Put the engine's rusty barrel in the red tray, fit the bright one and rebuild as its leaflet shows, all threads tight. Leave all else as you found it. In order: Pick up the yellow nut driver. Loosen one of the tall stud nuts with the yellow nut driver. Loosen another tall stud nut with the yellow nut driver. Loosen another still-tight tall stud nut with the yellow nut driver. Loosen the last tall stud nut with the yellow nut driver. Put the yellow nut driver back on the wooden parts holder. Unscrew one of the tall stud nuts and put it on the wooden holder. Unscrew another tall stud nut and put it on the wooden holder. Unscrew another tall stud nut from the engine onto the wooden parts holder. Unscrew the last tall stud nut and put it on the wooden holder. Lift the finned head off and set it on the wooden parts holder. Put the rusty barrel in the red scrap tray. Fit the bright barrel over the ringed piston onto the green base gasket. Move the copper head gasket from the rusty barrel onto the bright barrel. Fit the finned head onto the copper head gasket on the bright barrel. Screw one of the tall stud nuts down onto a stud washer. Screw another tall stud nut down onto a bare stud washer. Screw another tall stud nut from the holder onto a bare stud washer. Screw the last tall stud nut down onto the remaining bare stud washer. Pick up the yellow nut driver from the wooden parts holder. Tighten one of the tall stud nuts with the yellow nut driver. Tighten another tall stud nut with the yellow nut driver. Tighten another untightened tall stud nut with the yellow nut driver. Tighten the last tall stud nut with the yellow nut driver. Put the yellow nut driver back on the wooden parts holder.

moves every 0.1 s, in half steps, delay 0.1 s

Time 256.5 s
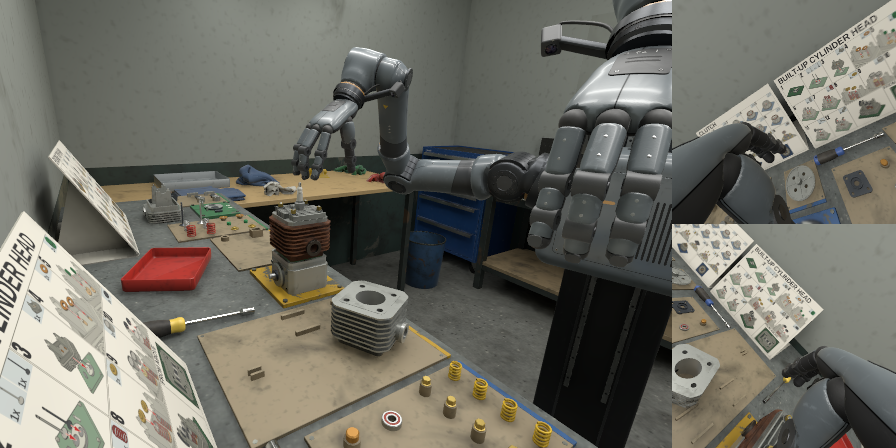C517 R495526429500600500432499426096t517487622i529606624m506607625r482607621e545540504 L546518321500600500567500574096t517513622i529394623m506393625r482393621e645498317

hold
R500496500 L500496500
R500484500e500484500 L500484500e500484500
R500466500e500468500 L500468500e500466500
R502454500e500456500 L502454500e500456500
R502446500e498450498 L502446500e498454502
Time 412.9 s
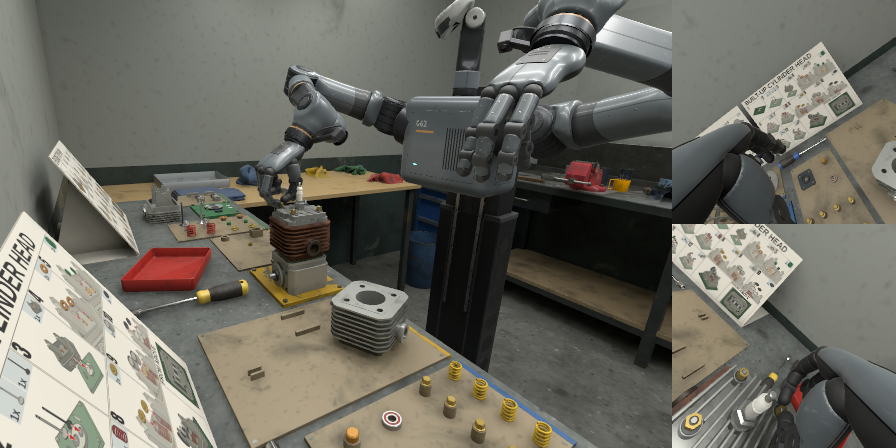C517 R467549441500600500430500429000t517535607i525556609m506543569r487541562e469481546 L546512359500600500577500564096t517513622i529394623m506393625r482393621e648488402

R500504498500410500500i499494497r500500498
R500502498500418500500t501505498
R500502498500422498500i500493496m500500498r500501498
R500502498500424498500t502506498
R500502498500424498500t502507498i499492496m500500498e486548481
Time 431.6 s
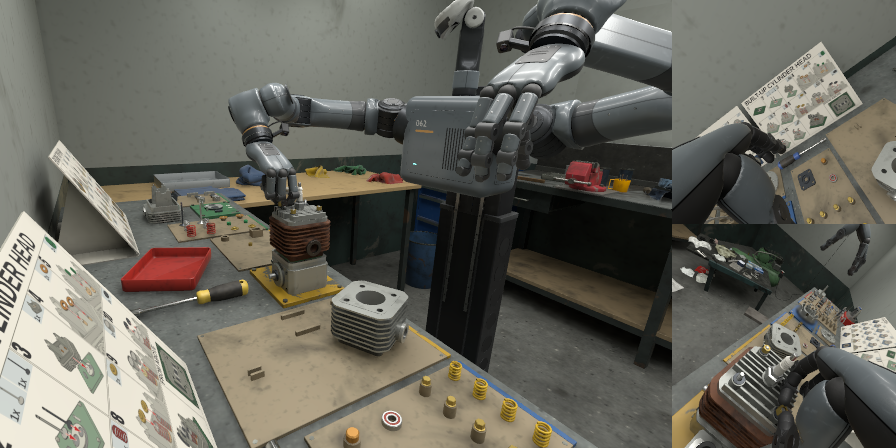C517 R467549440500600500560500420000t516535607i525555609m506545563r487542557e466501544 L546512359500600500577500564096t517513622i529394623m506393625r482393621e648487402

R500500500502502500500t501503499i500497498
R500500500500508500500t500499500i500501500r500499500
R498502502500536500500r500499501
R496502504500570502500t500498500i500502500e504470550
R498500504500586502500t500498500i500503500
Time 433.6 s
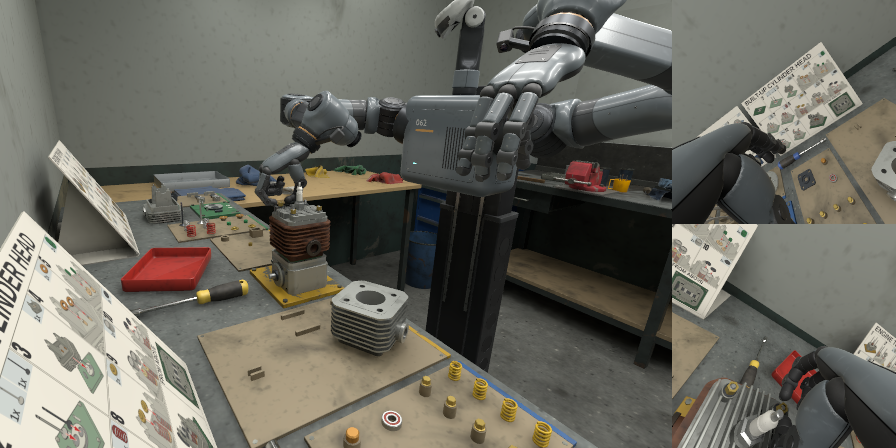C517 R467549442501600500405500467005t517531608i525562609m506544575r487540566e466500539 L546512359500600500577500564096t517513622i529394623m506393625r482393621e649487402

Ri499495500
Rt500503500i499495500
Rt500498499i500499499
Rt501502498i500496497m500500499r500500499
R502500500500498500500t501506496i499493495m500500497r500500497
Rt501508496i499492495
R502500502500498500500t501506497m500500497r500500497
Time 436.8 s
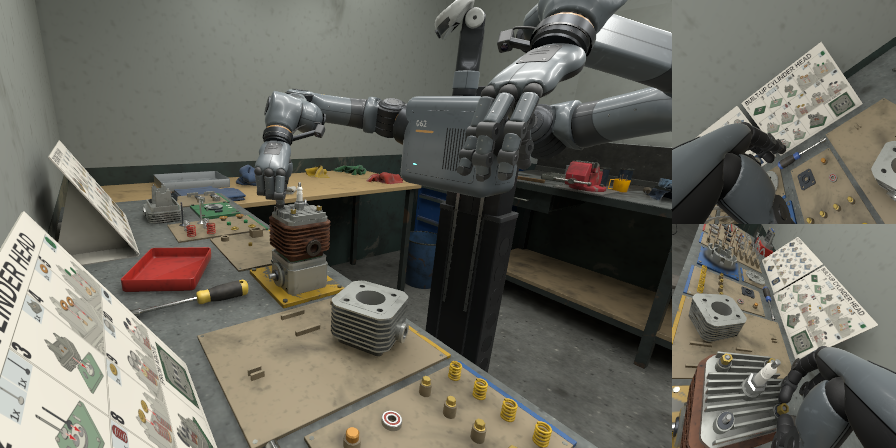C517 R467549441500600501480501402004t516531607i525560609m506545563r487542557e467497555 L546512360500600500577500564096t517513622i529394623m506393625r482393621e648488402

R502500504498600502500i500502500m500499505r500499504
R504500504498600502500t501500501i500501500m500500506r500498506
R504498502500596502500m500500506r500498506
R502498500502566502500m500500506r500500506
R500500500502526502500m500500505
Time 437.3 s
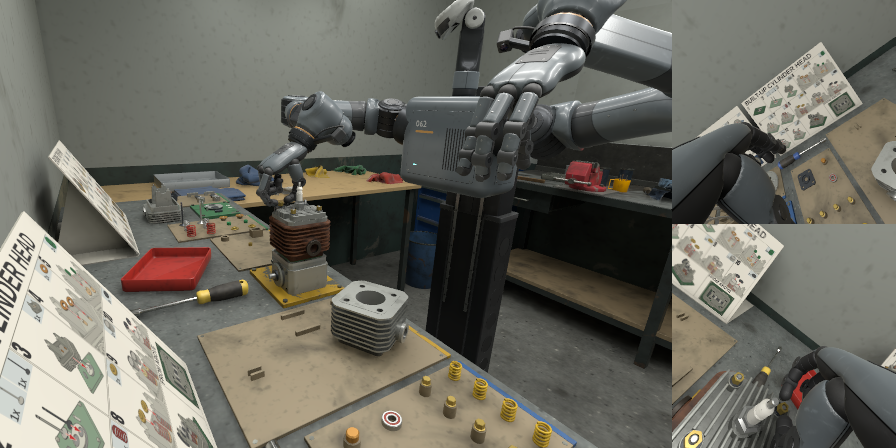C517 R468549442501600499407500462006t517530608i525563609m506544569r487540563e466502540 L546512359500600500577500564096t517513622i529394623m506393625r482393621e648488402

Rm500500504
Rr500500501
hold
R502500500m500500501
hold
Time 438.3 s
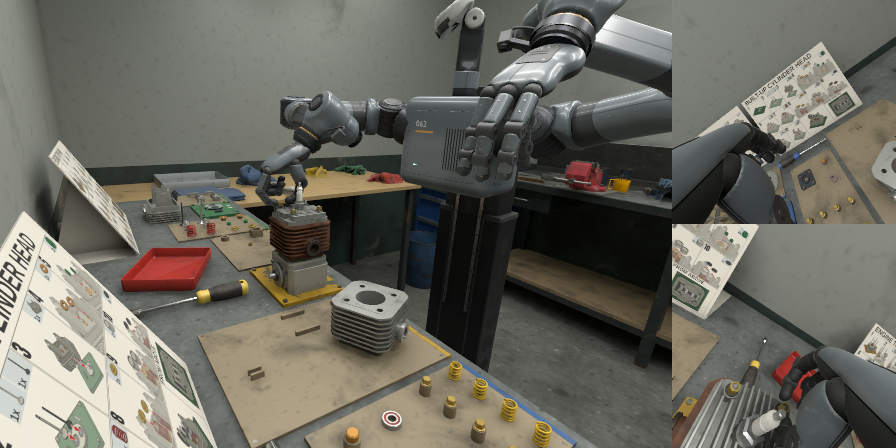C517 R468549442500600500406500467006t517530608i525563609m506544575r487540566e466502539 L546512359500600500577500564096t517513622i529394623m506393625r482393621e648488402

Rt500504500i499495500
Rt500505500
Ri499495500
Rt500503500i500500499
Rt500502500
Rt501499499i500497499
R500500502500498500500t501502497i500493497m500500498r500500498
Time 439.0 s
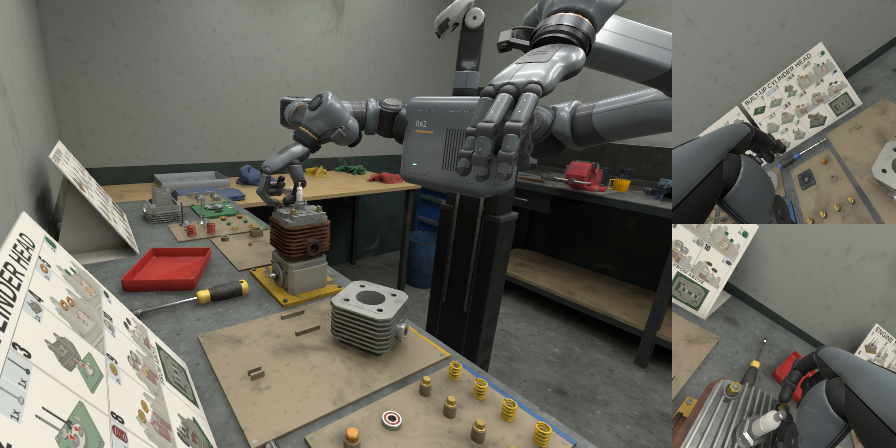C517 R468549442500600500406500467000t517535608i525559609m506544575r487540566e466502538 L546512359500600500577500564096t517513622i529394623m506393625r482393621e648488402

Rt501505496i499491496m500500497r500500497
R502500500500496500500i499491496m500500497
R502500502500490500500t500506498i499491496m500500497r500500497
R500500502500456500500t501506498m500500497r500500497
R500502500500420498500m500500497e500490566
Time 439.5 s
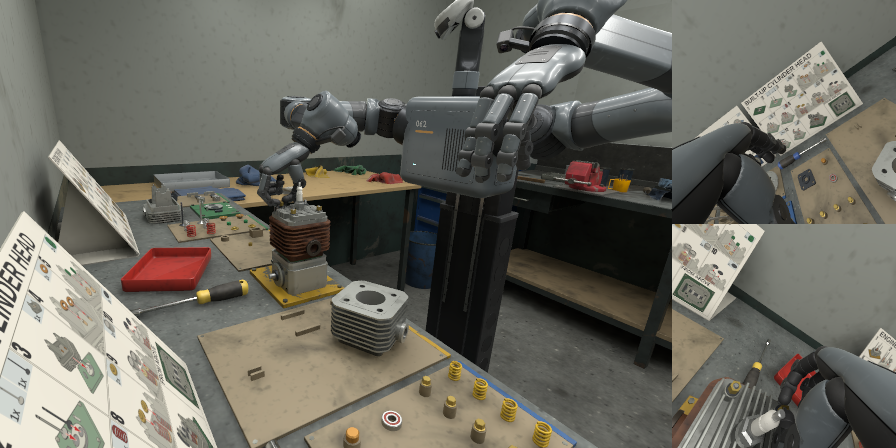C517 R467549441500600500412500453000t517536606i525557609m506544570r487540562e466502542 L546512359500600500577500564096t517513622i529394623m506393625r482393621e648488402

R500502500500404498500m500500497r500500497
R500502500500402498500m500500497
R500502498500402498500i499492495m500500497r500501497
R500502496500404500500
R500502496500408500500m500500497r500501498
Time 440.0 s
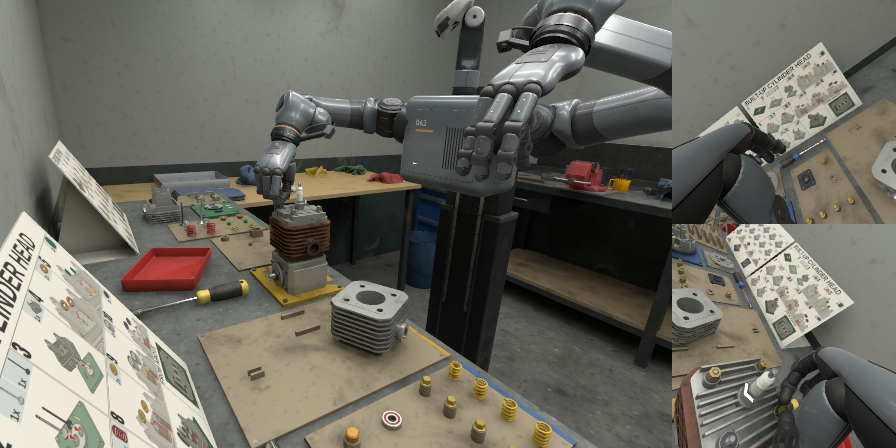C517 R467549441500600501473501404000t516536606i525556609m506544566r487541558e467499554 L546512359500600500577500564096t517513622i529394623m506393625r482393621e648487402

R500502496500408498500
R500502496500406498500
R502500496500406498500t502506497m500501499r500501499
R502500496498430498500
R502500496498468498500e500504476
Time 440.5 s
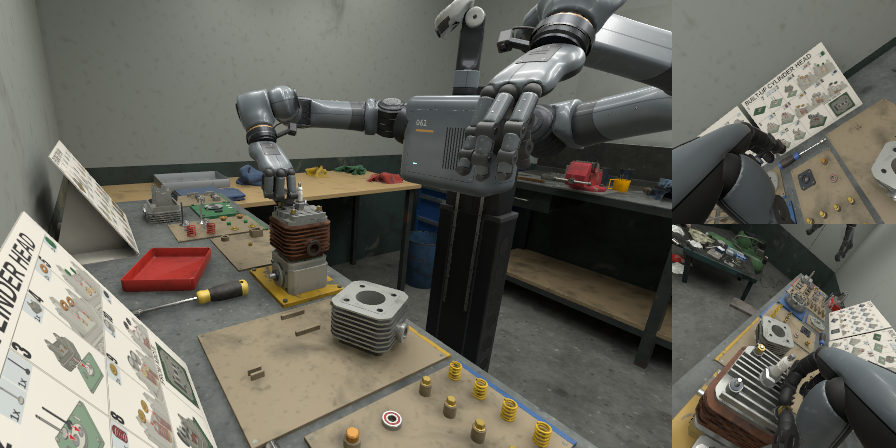C517 R467549440500600500558500418000t517535606i525555608m506545563r486542556e466503545 L546512359500600500577500564096t517513622i529394623m506393625r482393621e648487402

hold
hold
R500500498502504500500t502506498i500495497
R500500498502514500500t501502499i500498499
R498502500500548500500t500499500i500501500
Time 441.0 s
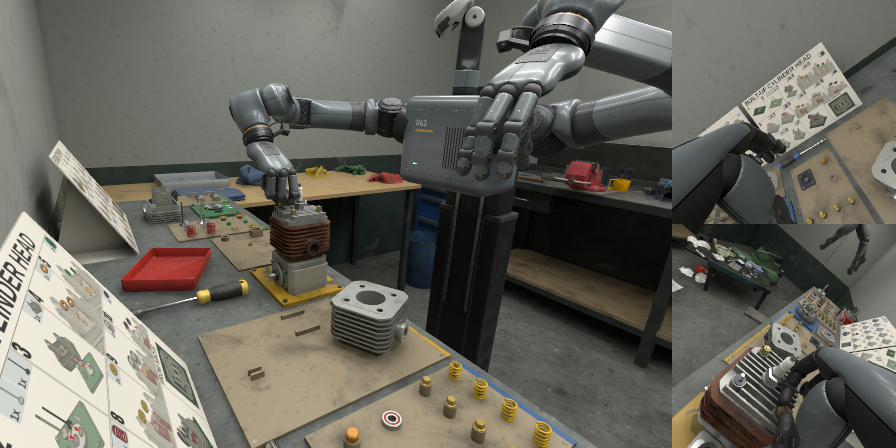C517 R467549440500600500557500418000t517534606i525555608m506545563r486542556e466502545 L546512360500600500577500564096t517513622i529394623m506393625r482393621e648487402

R498502502500580502500
R498502504500592502500t500498500i500502500
R500500504498592500500t500498500i500503500
R502500504498594500500t500497500i500504500e501510518
R502500504500596502500
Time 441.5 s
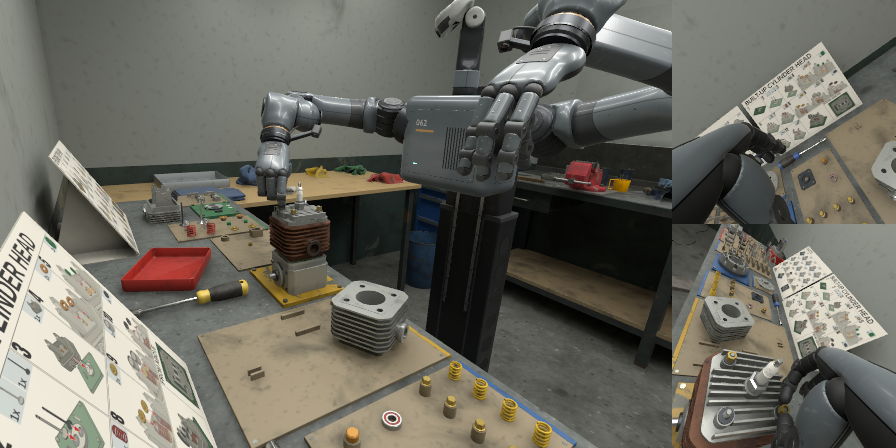C517 R467549441501600501480501402004t517531606i525559608m506545563r486542556e467499555 L546512360500600500577500564096t517513622i529394623m506393625r482393621e648488402

R500500504500598502500t500499500i500503500m500499505r500499504
R500498502498600502500t500500501m500500506r500499505
R502498502498600504500m500500506r500500506
R504498502500596504500t501500501m500500506r500499506e498502424
R502498502502566502500m500499505r500499505
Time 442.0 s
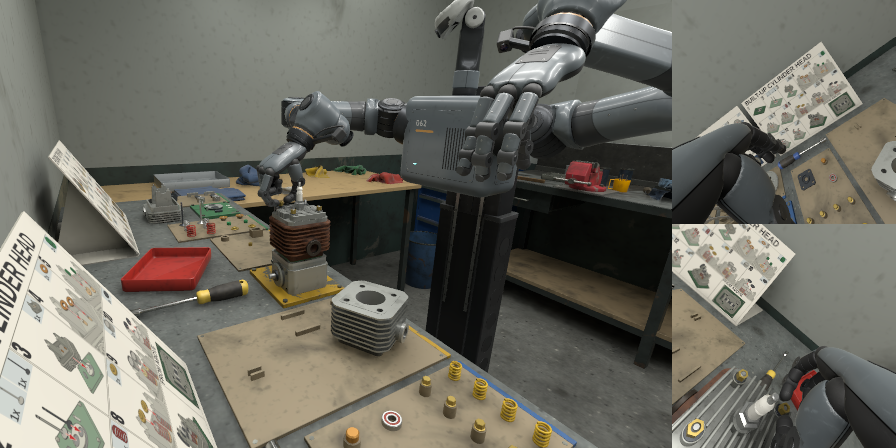C517 R468549442501600499410501456006t517530607i525562608m506545570r487541563e466502542 L546512359500600500577500564096t517513622i529394623m506393625r482393621e648487402

R500498500502528502500m500499504
hold
Rr500500501
hold
hold
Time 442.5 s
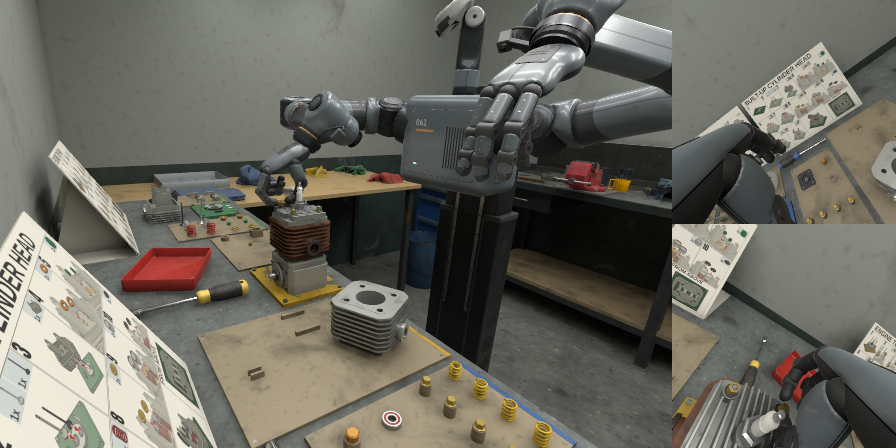C517 R468549442500600500405500468006t518530607i525562608m506544574r487541566e466502538 L546512360500600500577500564096t517513622i529394623m506393625r482393621e649487402

Rt500504500i500496500
Rt500505500
R500500502i500496500
R500500502500498500500t500503500i500501500
Rt500502500i500501500
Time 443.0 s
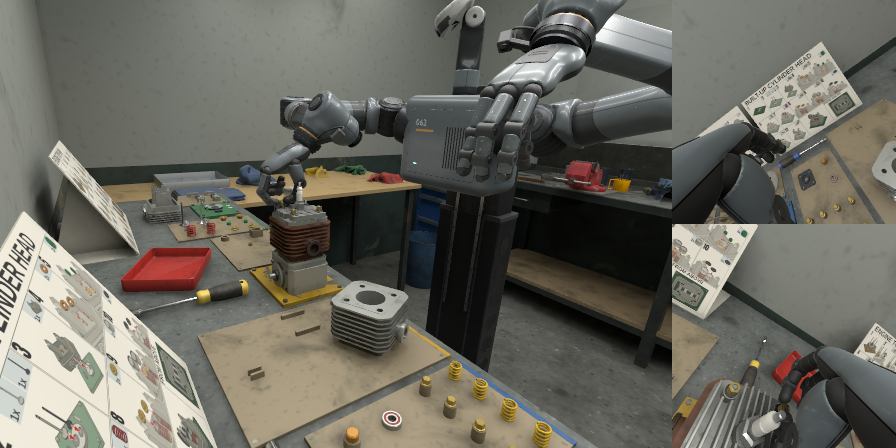C517 R468549442500600500405500468000t518535608i525559609m506544574r487541567e466502538 L546512359500600500577500564096t517513622i529394623m506393625r482393621e649487402

Rt500499500i500499500
Rt500500499i500495499m500500499r500500499
R500500500500498500500t500501498m500500497r500500497
R500500502500496500500t500503498i499495498
R500500502500490500500t501504499i500495498m500500497r500500497e497492514
R500500500500456500500t501504498i500494497m500500497r500500497e497490540
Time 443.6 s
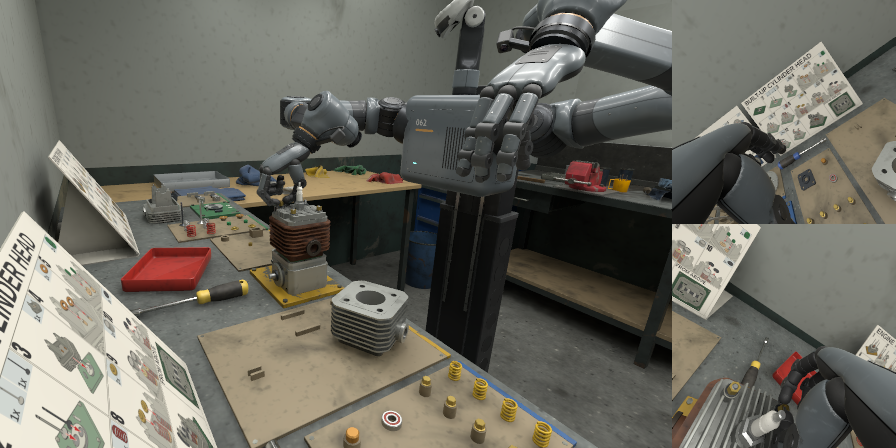C517 R467549442500600500406500465000t517535607i525558609m506544572r487541564e466501540 L546512359500600500577500564096t517513622i529394623m506393625r482393621e648487402

R500500500500420498500t501505498m500500497r500500497
R498500500500404498500t501506497i500493496m500500497r500500497
R498502498500402498500i499492496m500500497r500500497
R498502498500404498500t501507497i499492495m500500497e505486538
R500500496498404498500i499491496m500500497r500501498
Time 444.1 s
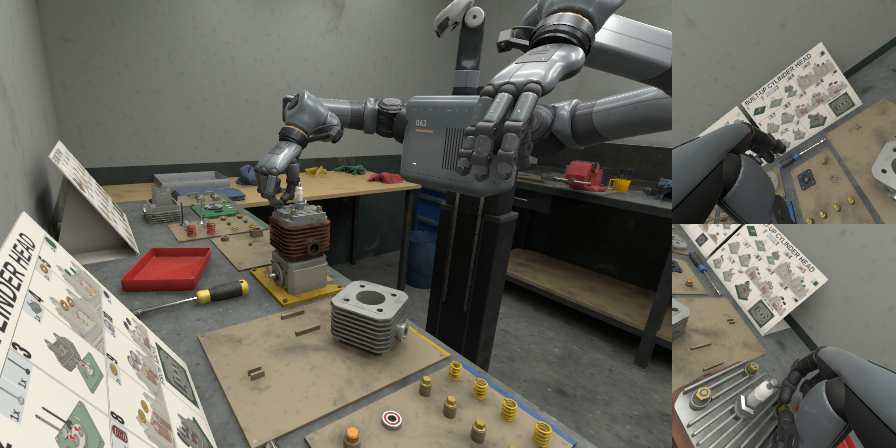C517 R467549441500600501456501410000t517536606i525557608m506544567r487541559e467499554 L546512360500600500577500564096t517513622i529394623m506393625r482393621e648488402

R500500496498406498500r500501498
R500500496498410498500m500501498
R500500496500408500500
R501500494500404500500t503508497r500501499
R501500494500430498500
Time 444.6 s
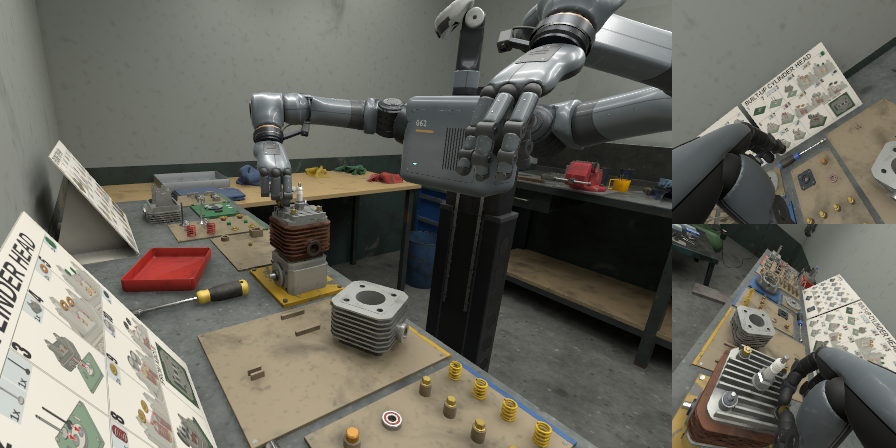C517 R467549440499600500541501409000t516536607i525556609m506545564r487542557e466501547 L546512360500600500577500564096t517513622i529394623m506393625r482393621e648488402

R502500496500470498500
hold
hold
R500500498500504500500t501506498i500495497
R500500498502514500500t500501499i500499499
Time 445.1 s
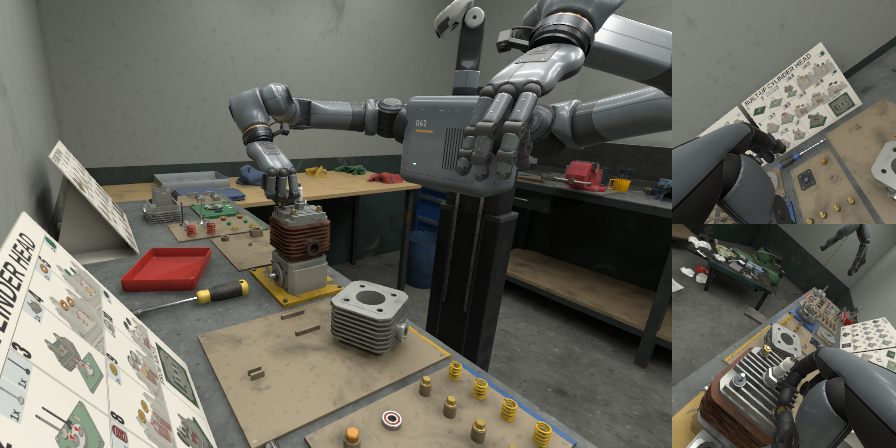C517 R467549440500600500560500420000t517535607i525555609m506545564r486543556e466503545 L546512360500600500577500564096t517513622i529394623m506393625r482393621e648488402

R498502500502548500500t500499500i500501500e501482530
R498502502500580502500t500498500i500502500
R498500504500592502500t500498500i500503500
R500500504500592500500t500497500i500503500
R500500504498594500500t501496500i501504500e501512518
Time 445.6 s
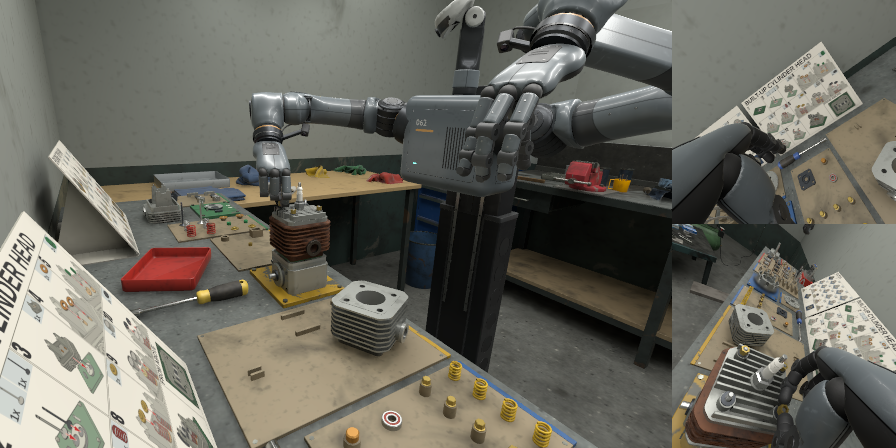C517 R467549441500600501505501400002t517532607i525558609m506545564r486543556e467497554 L546512360500600500577500564096t517513622i529394623m506393625r482393621e649487402

R502500504498596502500t500498500m500500501r500500501
R500500502498598502500i500503500m500499505r500499505
R500498502500598504500m500500506r500497506
R502498504500600504500m500500506r500498507
R504498502500598502500m500500506r500499505e500498424
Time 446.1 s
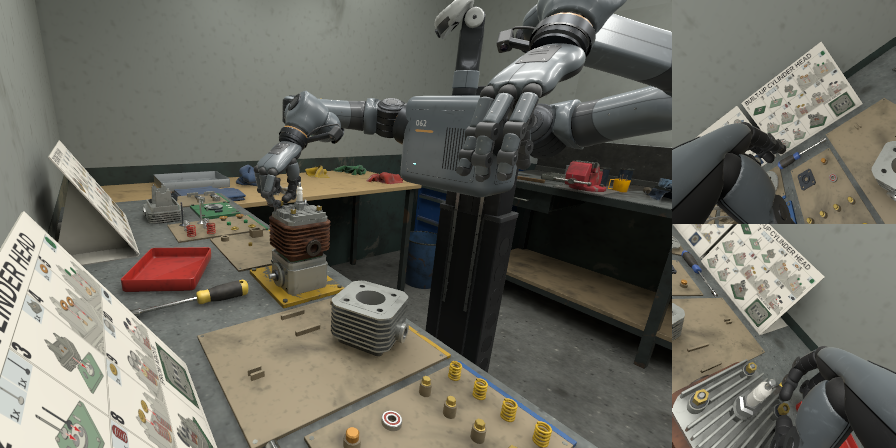C517 R467549442501600500425501434007t517530607i525562609m506544569r487540561e466502546 L546512360500600500577500564096t517513622i529394623m506393625r482393621e648487402

R502498500500566502500m500499505r500500504
R500498500502526504500
R498500502502506502500
hold
Rt501501500i500499500
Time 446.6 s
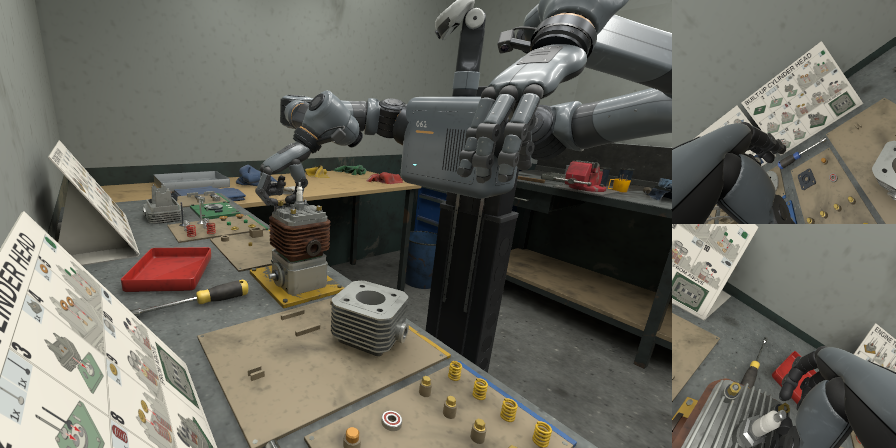C517 R468549442500600500405500468006t517530607i525563609m506543574r487540566e466501539 L546512359500600500577500564096t517513622i529394623m506393625r482393621e648488402

Rt501505500i500495500
hold
Ri500495500
Rt500502501i500501500
R502500502500498500500i500501500
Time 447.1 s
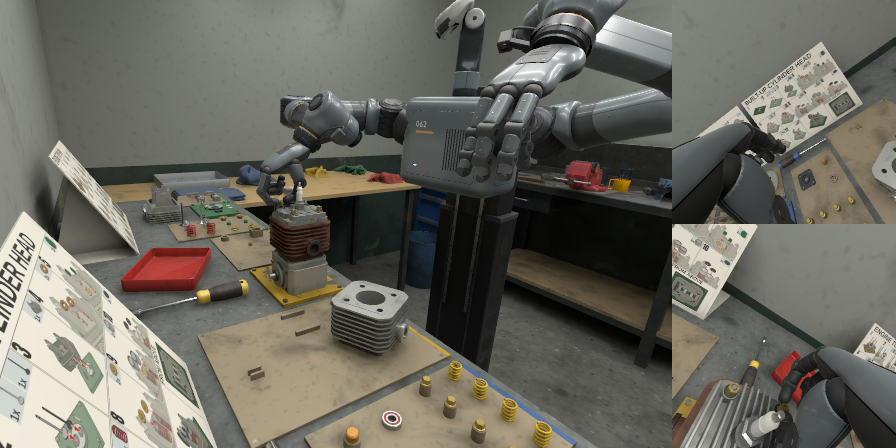C517 R467549442500600500405500468000t518534607i525558609m506543574r487540566e466501539 L546512359500600500577500564096t517513622i529394623m506393625r482393621e648488402

R502500500t500499500i500498499
R500500500t500502498i499493498m500500499r500500499
R500500500500498500500t500503497i499493497m500500497r500500497
R500500500500496500500t500502498
R502500502500494500500t501502498m500500497r500500497
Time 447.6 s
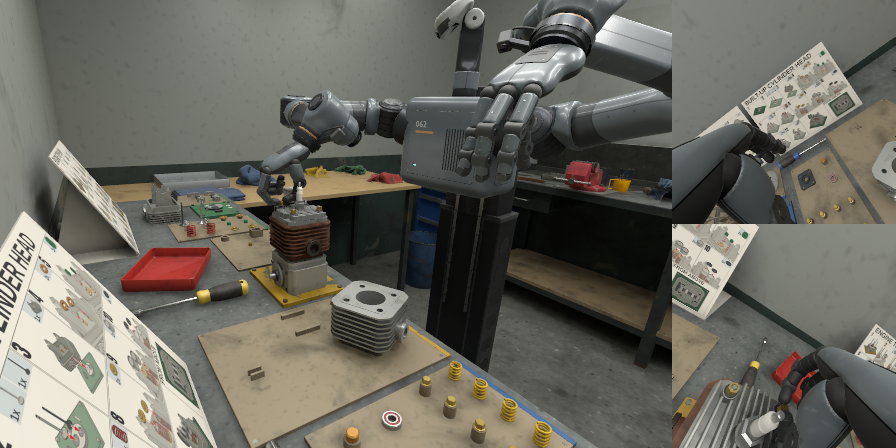C517 R467549442500600500406500466000t517535607i525557609m506543572r487540564e466501539 L546512359500600500577500564096t517513622i529394623m506393625r482393621e648488402

R500500502500464500500t501502499m500500497r500500497e499492532
R500500500500426498500m500500497r500500497
R500500500500406498500t501503499i500495497m500500497r500500497
R500502498500400498500t501504499i500494497m500500497r500500497
R498502498500402498500t501505498i500493496m500500497e505488542
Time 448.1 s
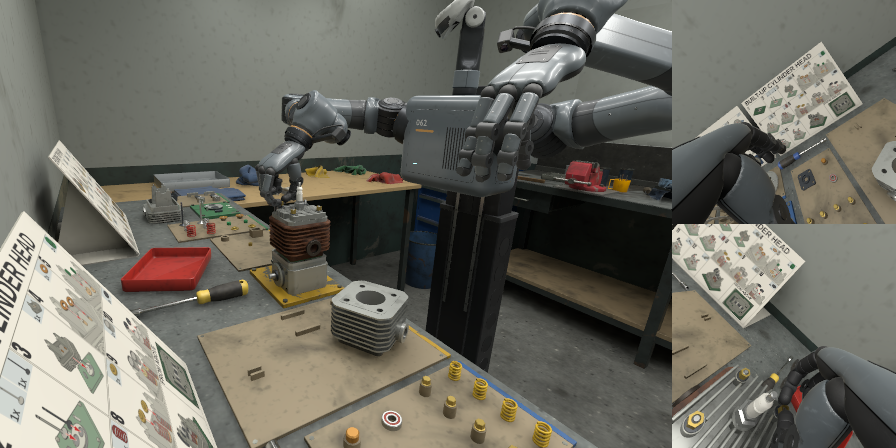C517 R467549441500600501438501422000t518535606i525557608m506543568r487540560e466500552 L546512360500600500577500564096t517513622i529394623m506393625r482393621e648487402

R500500498500404498500t501506498i499493496m500500497r500501498
R500500496498406498500m500501498
R500500496498408498500t501507498i499491496m500501498r500501499
R500500496498408498500r500501499
R501500494500404500500
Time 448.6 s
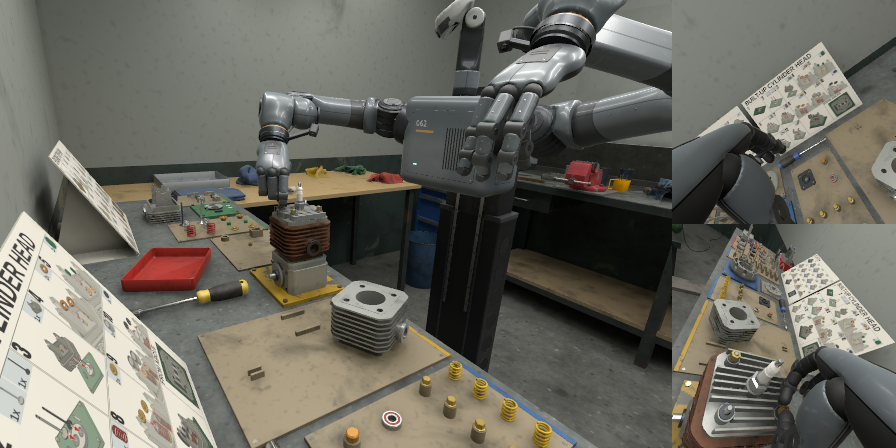C517 R467548441500600501521501402000t517535606i525556609m506544564r487541557e466499551 L546512360500600500577500564096t517513622i529394623m506393625r482393621e648488402

R501500494500424500500
R500502496500462498500
R500502498t502509496r500501500
hold
R500502498
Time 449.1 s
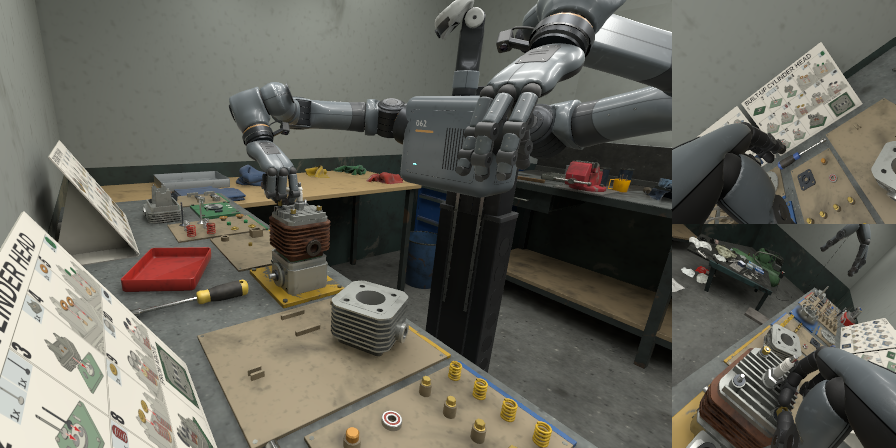C517 R467548440500600500560500420000t517534607i525555609m506544564r486543557e466503544 L546512360500600500577500564096t517513622i529394623m506393625r482393621e648488402

R500502498500502500500t501505499i500496498
R500502498500506500500t499500500i500499500r500499500
R498502498502530500500t500499500i500501500e502484522
R496504500502566500500t500498500i500502500 Le498496500
R498502504500588502500t500498500i500503500
R500500506498592502500t500497500i500503500
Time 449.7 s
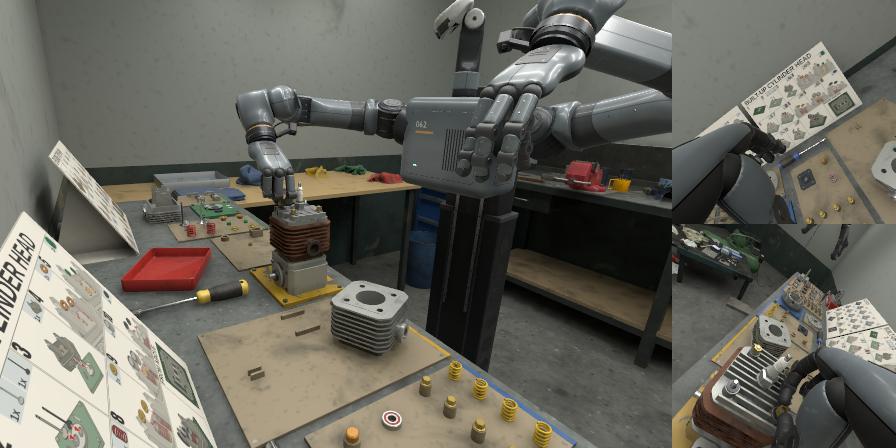C517 R467549440500600501531501405001t517533607i525556609m506544564r487542557e467497552 L546512359500600500577500564096t517513622i529394623m506393625r482393621e648487402

R502500506498592500500t500496500i500504500
R500500504498592500500t500497500
R500500502500594502500t501500500i500503500m500499505r500499504
R502500502500598502500i500502500m500500506r500499505
R502498502498600502500m500501507r500499505
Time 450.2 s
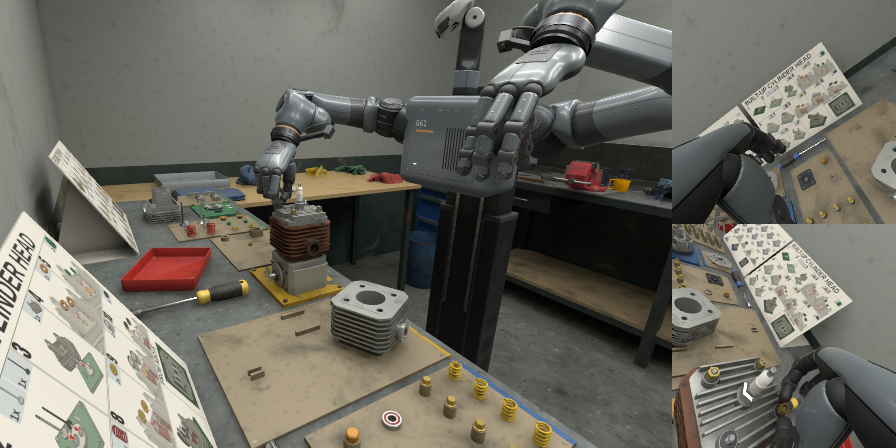C517 R467549441501600501447501415006t517529607i525561609m506544566r487541559e467497551 L546512359500600500577500564096t517513622i529394623m506393625r482393621e648487402

R502498502500598504500m500500506r500500506
R502498502500586504500m500499505r500500505
R502498502500550502500
hold
R498500502502504502500
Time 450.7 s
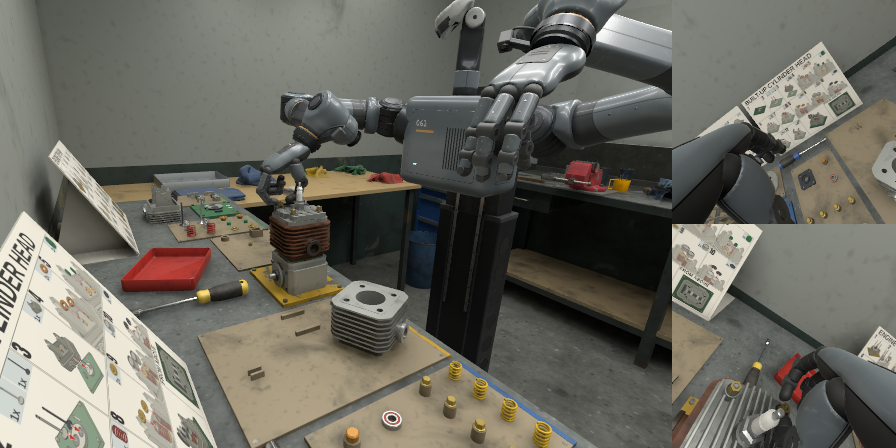C517 R468548442501600499406500467006t517530607i525562609m506543574r487541566e466499539 L546512359500600500577500564096t517513622i529394623m506393625r482393621e648487402

hold
hold
hold
R502500500i500499500
R502500500500498500500t500505501i500495500
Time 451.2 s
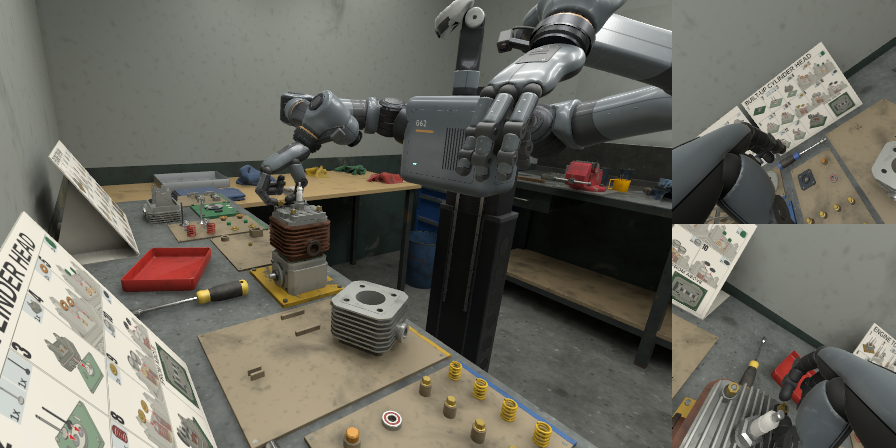C517 R468549442500600500405500468006t517530607i525562609m506543574r487541566e466499538 L546512359500600500577500564096t517513622i529394623m506393625r482393621e648487402

hold
Rt500504500i500495500
Rt500503500i500500499
Ri500501499
R500500502500498500500t500499499i500497499
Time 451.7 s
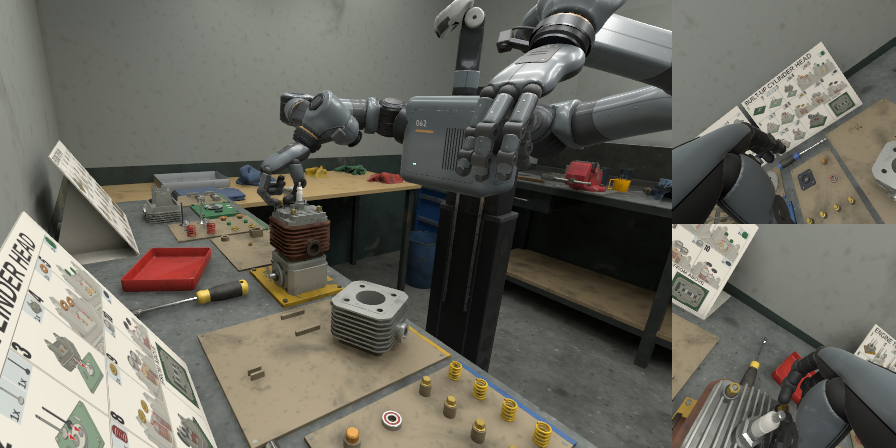C517 R468549442500600500406500467000t517535608i525559609m506543574r487541566e466499538 L546512359500600500577500564096t517513622i529394623m506393625r482393621e648487402

Rt500501498i499494498m500500499r500500499
R500500500500498500500t500503497i499492497m500500497r500500497
R502500500500490500500t501505497i500492496
R502500500500456498500t501505498m500500497r500500497e498492542
R500500500500420498500m500500497r500500497
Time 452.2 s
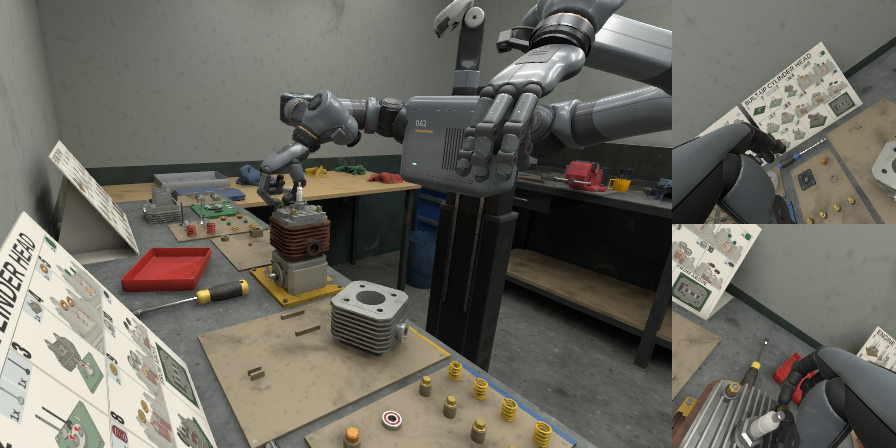C517 R467549441500600500407500464000t517536606i525557609m506543572r487541564e466499539 L546512359500600500577500564096t517513622i529394623m506393625r482393621e648487402

R498500500500404498500m500500497
R498500498500400498500m500500497r500500497e505490558
R498502498500402498500m500500497
R500502498498406500500m500500497r500501497
R500500496498408498500
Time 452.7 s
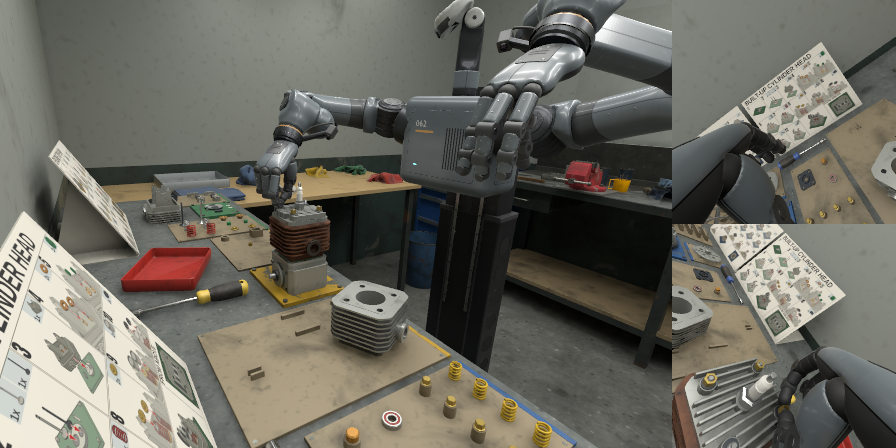C517 R467548441500600501473501404000t517536606i525557609m506543567r487541559e467496555 L546512360500600500577500564096t517513622i529394623m506393625r482393621e648487402

R500500496500408498500m500501498r500501498
R500500494500406498500
R501500494500404498500
R502500496498430498500
R502500496500470498500
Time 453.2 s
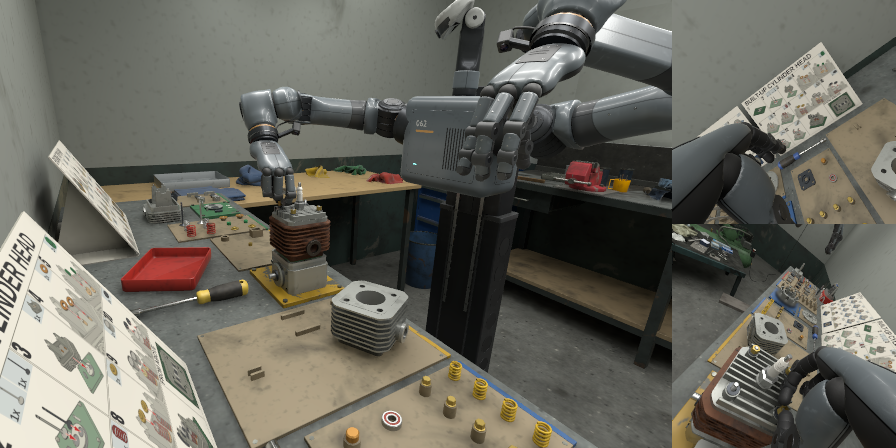C517 R467548440500600500555500416000t517535607i525556608m506544564r487542557e466501545 L546512360500600500577500564096t517513622i529394623m506393625r482393621e648487402

hold
hold
R500500498500504500500i500495497m500501499r500501499
R500500498500514500500t501503499i500498499m500500499e501486512
R500500500500544502500t500499500i500501500m500499500r500499500
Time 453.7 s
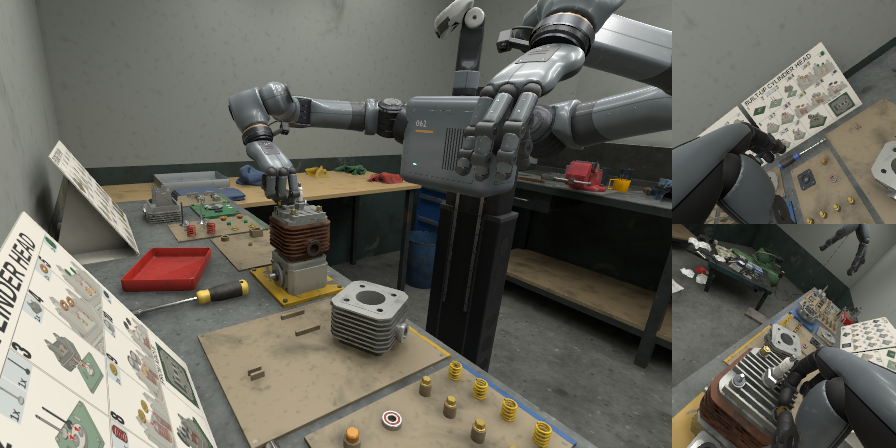C517 R467548440500600500558500419000t517535607i525555608m506545564r486543556e466500545 L546512360500600500577500564096t517513622i529394623m506393625r482393621e648487402

R498502502502576502500m500499501r500499501e506460550
R498502504500588500500t500498500i500502500
R500502504500590500500t500497500i500503500
R502500504498588502500t500496500i500504500e501512516
R500498500498562502500e497530508
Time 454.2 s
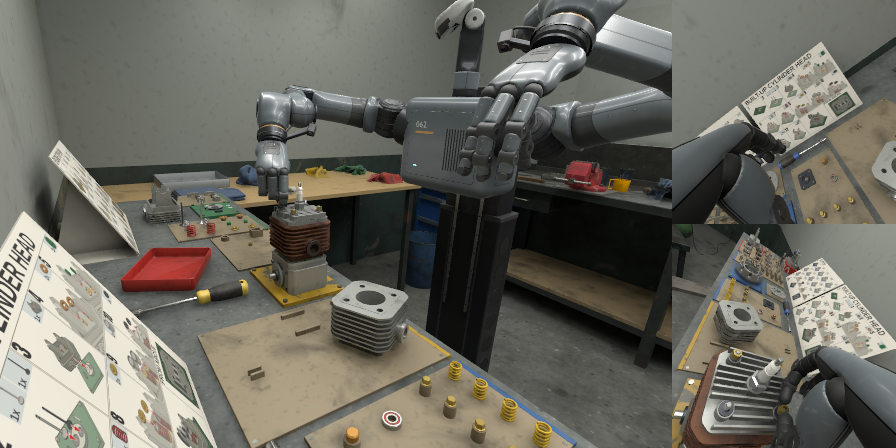C517 R467548441500600501492501400003t517532607i525558608m506544565r487542557e467495555 L546512359500600500577500564096t517513622i529394623m506393625r482393621e648488402

R498500500498526500500t500499500i500503500m500500504r500499504
Rm500500506r500499505
Rt500501501m500499507r500499505
Rm500500506r500499505
Rr500500504
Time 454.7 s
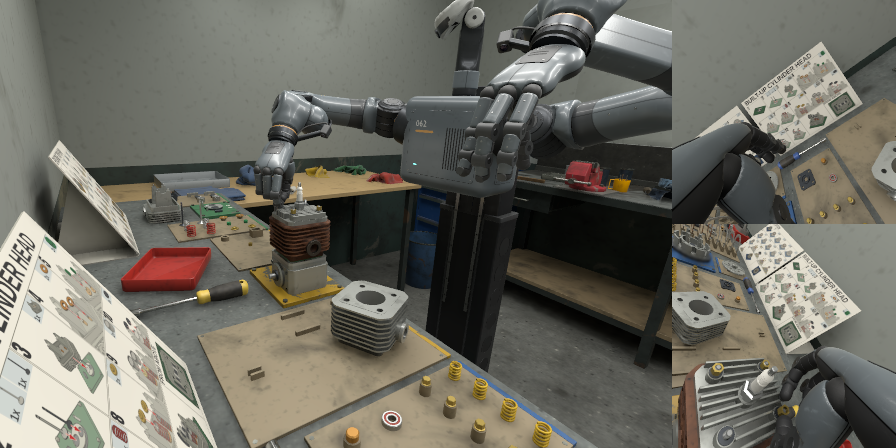C517 R467548441500600500473500404006t517530607i525562608m506543571r487540563e467497555 L546512359500600500577500564096t517513622i529394623m506393625r482393621e648487402

Rm500501502r500500503
R498500502m500500501
Rm500500501r500500501
hold
hold
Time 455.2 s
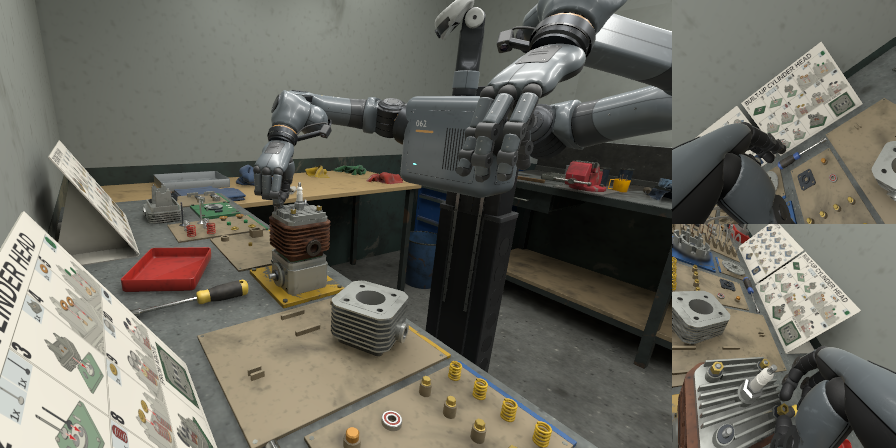C517 R467548441500600500473500404006t517531608i525562608m506544575r487540566e467497555 L546512359500600500577500564096t517513622i529394623m506393625r482393621e648487402

R500500500500526500500
R500502502500548500500
R502502502500536502500
hold
R500500500
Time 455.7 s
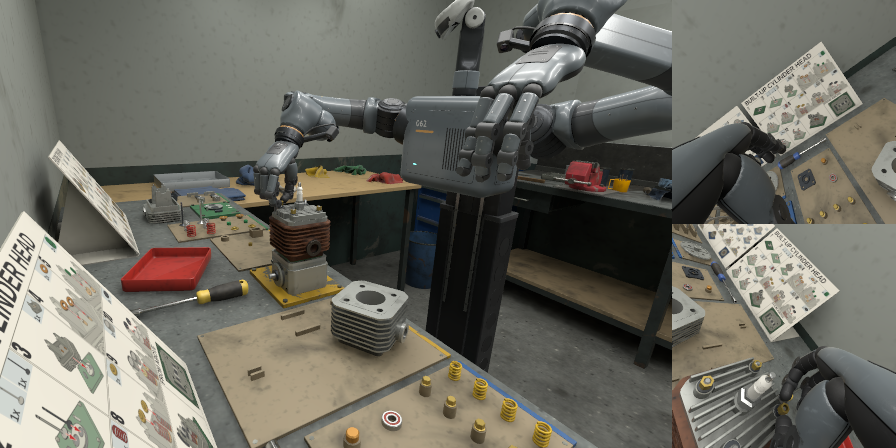C517 R467549441500600500451500413006t517531608i525562608m506544575r487540567e467498553 L546512359500600500577500564096t517513622i529394623m506393625r482393621e648487402

hold
Rt500503500i500498501
Rt500505500i499496501
Ri499495500
Rt500503500i499495500
Rt500498500i499495500
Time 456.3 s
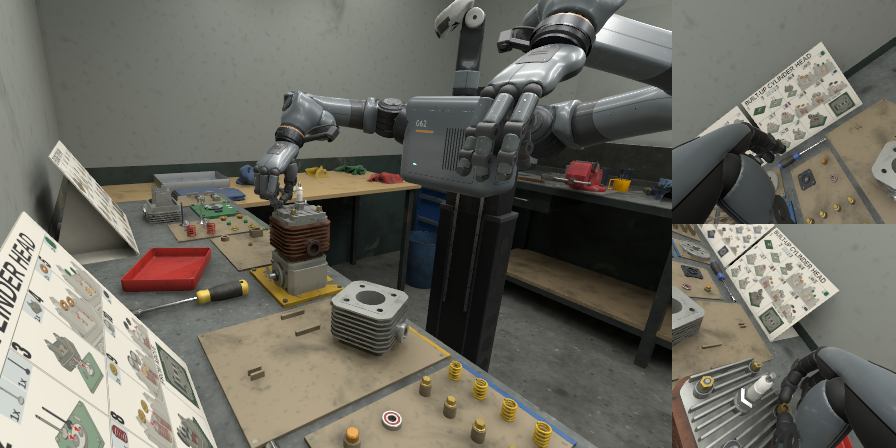C517 R467549441500600500451500413000t517535608i525558609m506544575r487540567e467498553 L546512359500600500577500564096t517513622i529394623m506393625r482393621e648487402

Rt501500499i500498499
Rt501503498i500497497m500500498r500500498
R500500502500498500500t501507497i499495496m500500497r500500497
Rt501505498i500496497m500500497
R500498502500496500500t501505498i500494497m500500497r500500497
R500498500500490500500m500500497r500500497
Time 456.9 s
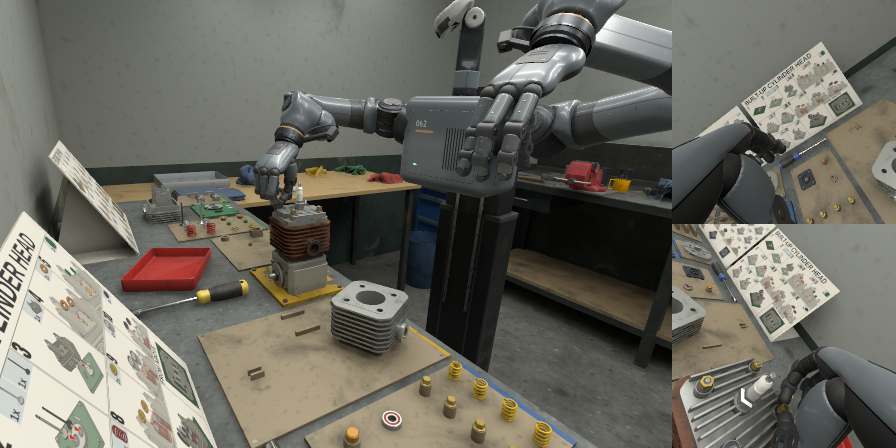C517 R467549441500600500453500412000t517535607i525557609m506544571r487540563e467498554 L546512359500600500577500564096t517513622i529394623m506393625r482393621e648487402

R500500500500458498500t501505498m500500497r500500497
R500500498500424498500m500500497r500500497
R500500498500410500500t501506498i500493497m500500497
R500500498500408500500m500500497r500501497
R502500496500406498500m500500497
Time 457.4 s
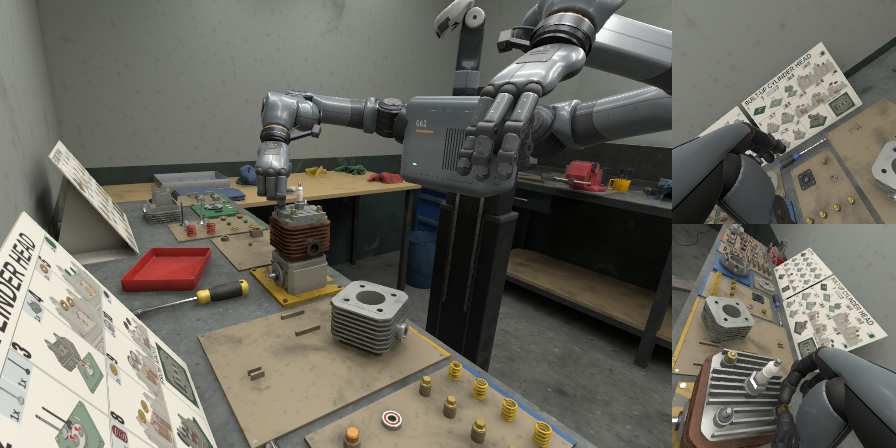C517 R467549441499600501515501401000t517536607i525556609m506544566r487541559e467498553 L546512359500600500577500564096t517513622i529394623m506393625r482393621e648487402

R502498496500404498500i499493496m500500497
R502496498500428498500m500501498r500501499
R502496498
R502494498500494500500
R500492500
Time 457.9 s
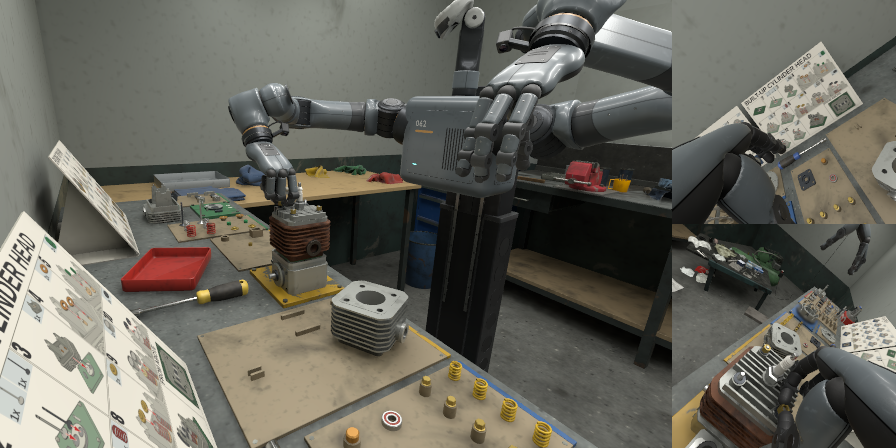C517 R467549440500600500560500420000t517535607i525555609m506545563r487542557e466502545 L546512359500600500577500564096t517513622i529394623m506393625r482393621e648487402

R500492500
R502490498
hold
hold
R502496500500504500500t501504499i500495497
R500500500500512500500t500501499i500499499e501488510
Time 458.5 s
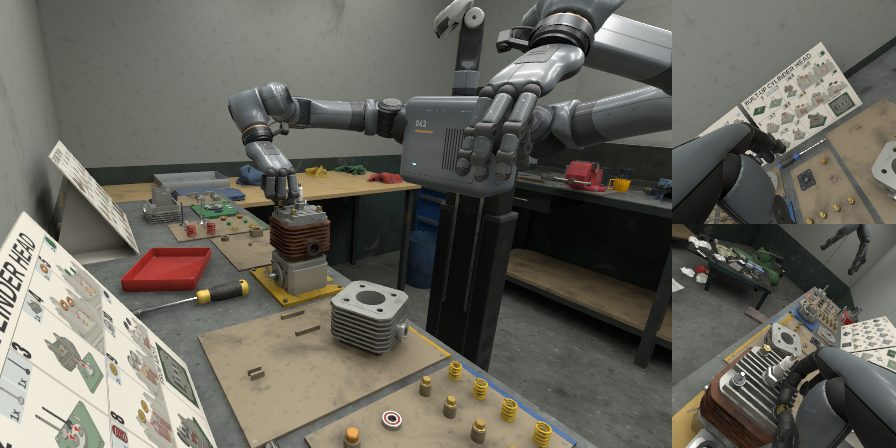C517 R467549440500600500560500420000t517536607i525556610m506545563r487542557e466502545 L546512359500600500577500564096t517513622i529394623m506393625r482393621e648487402

R500500500500544500500t500499500i500501500
R498502502500576500500t500499500i500502500
R499502506500588500500t500498500i500502500
R500502506500588500500t500498500i500503500
R502502504500586502500t501495500i501506499m500499503r500499502e501514516
